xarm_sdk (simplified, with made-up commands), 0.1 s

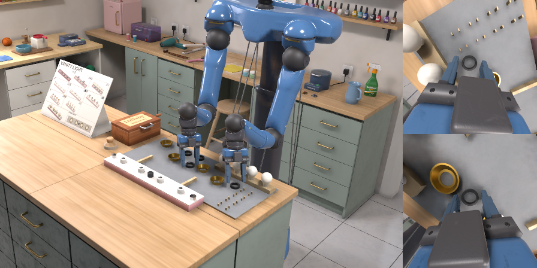R 520 20 24, 12 21 -97, 86 -50 0, 52. L 518 262 43, 21 27 -94, 79 -62 0, 52. Base. Camera 1858 1199 999, -69 -58 -43, -66 75 4
right.set_servo_cartesian([520.3, 20.1, 23.8, -180.0, -13.9, 59.7])
right.set_gripper_position(468)
left.set_servo_cartesian([517.8, 262.3, 43.1, -179.9, -19.9, 51.9])
left.set_gripper_position(466)
base.move(0.0, 0.0, 0.0)

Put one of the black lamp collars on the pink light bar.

right.set_servo_cartesian([519.8, 20.8, 24.5, -180.0, -13.9, 59.7])
right.set_gripper_position(287)
left.set_servo_cartesian([518.0, 262.4, 43.1, -179.9, -19.9, 51.9])
base.move(0.0, 0.1, 0.0)
